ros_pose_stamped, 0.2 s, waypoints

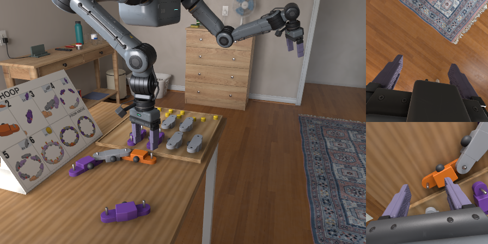R 279 -558 87, 0 0 -100, -97 23 0, 68. L 640 354 280, 21 28 -94, 57 -81 -11, 94. Base. Camera 762 -1338 561, -37 84 -40, 91 41 2
right_pose: {position: {x: 0.2792, y: -0.5577, z: 0.0872}, orientation: {x: -0.620, y: 0.785, z: -0.003, w: 0.000}}
right_gripper: {position: 0.0681}
left_pose: {position: {x: 0.6395, y: 0.3543, z: 0.2800}, orientation: {x: -0.942, y: -0.286, z: -0.144, w: 0.103}}
left_gripper: {position: 0.0940}
base: {forward: 0.0000, left: 0.0000, turn_left: 0.000}

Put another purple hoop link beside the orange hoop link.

right_pose: {position: {x: 0.2592, y: -0.5002, z: 0.0862}, orientation: {x: -0.673, y: 0.740, z: 0.001, w: -0.002}}
left_pose: {position: {x: 0.6394, y: 0.3543, z: 0.2801}, orientation: {x: -0.942, y: -0.286, z: -0.144, w: 0.103}}
base: {forward: -0.0002, left: 0.0001, turn_left: 0.000}
